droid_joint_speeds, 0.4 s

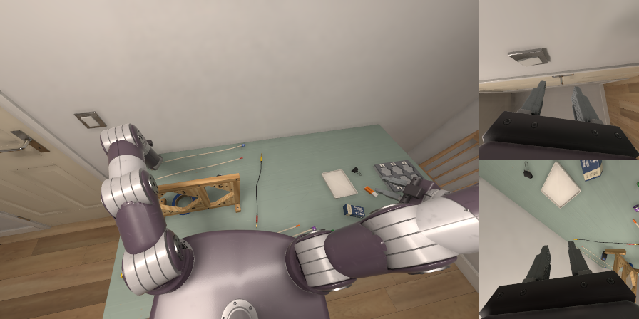R joints 78 36 -4 112 -125 -64 -4, 296 -508 275, 69 30 -66, -70 49 -52, 36. L joints 25 61 13 86 45 -76 60, 525 578 217, 37 93 0, -28 11 -95, 52. Torso joints 754. Base. Head 0 54. Camera 15 -1 821, 59 0 -81, 0 -100 0

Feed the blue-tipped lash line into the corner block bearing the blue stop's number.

[0.00, 0.00, 0.00, 0.00, 0.00, 0.00, 0.00, 0.62, -0.19, 0.05, -0.06, -0.22, 0.79, 0.46, 0.72, 0.45, 0.000, 0.000, 0.000, 0.000, 0.00, 0.00]
